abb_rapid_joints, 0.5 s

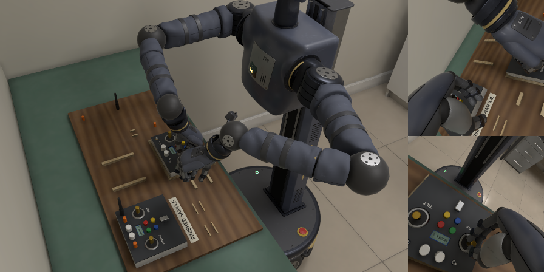R joints 90 5 -97 87 109 -85 -95, 423 58 73, 31 -3 -95, -95 8 -31, 4, tips 15 36 124, 24 54 126, 6 56 125, -10 40 61, -21 40 55. L joints 102 72 -103 128 77 -52 25, 456 214 138, 0 0 -100, -81 59 0, 23, tips 15 -28 125, 23 -66 126, 7 -66 125, -10 -40 66, -22 -39 60. Torso joints 632. Base. Camera 764 894 1018, -32 -64 -69, -90 44 1
T_ROB_R: MoveAbsJ [89.6,4.7,-96.6,86.6,109.1,-84.8,-95.1], vmax, fine, tool0;
T_ROB_R: g_MoveTo 3.8;
T_ROB_R: Set_thumb [14.9,36.2,124.1];
T_ROB_R: Set_index [24.0,54.5,125.6];
T_ROB_R: Set_middle [6.3,55.5,125.1];
T_ROB_R: Set_ring [-9.8,39.9,61.2];
T_ROB_R: Set_little [-20.6,39.6,54.6];
T_ROB_L: MoveAbsJ [101.9,71.8,-103.1,128.2,76.7,-51.9,25.1], vmax, fine, tool0;
T_ROB_L: g_MoveTo 22.6;
T_ROB_L: Set_thumb [14.5,-28.2,124.7];
T_ROB_L: Set_index [23.3,-65.7,126.0];
T_ROB_L: Set_middle [6.7,-65.9,125.5];
T_ROB_L: Set_ring [-9.7,-40.2,66.2];
T_ROB_L: Set_little [-21.5,-39.4,59.8];
Set_torso [631.6];
Set_base [0.0,0.0,0.0];

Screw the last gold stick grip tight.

T_ROB_R: MoveAbsJ [92.4,11.5,-100.0,94.7,102.8,-64.6,-35.3], vmax, fine, tool0;
T_ROB_R: g_MoveTo 0.0;
T_ROB_R: Set_thumb [16.8,49.2,120.1];
T_ROB_R: Set_index [21.8,46.2,122.6];
T_ROB_R: Set_middle [6.1,49.5,122.2];
T_ROB_R: Set_ring [-9.7,40.8,56.7];
T_ROB_R: Set_little [-21.0,40.7,51.9];
T_ROB_L: MoveAbsJ [101.8,71.9,-103.1,128.2,76.6,-51.8,25.0], vmax, fine, tool0;
T_ROB_L: g_MoveTo 22.5;
T_ROB_L: Set_thumb [14.5,-28.3,124.7];
T_ROB_L: Set_index [23.3,-66.4,126.1];
T_ROB_L: Set_middle [6.6,-66.8,125.5];
T_ROB_L: Set_ring [-9.8,-40.2,65.6];
T_ROB_L: Set_little [-21.3,-39.5,59.8];
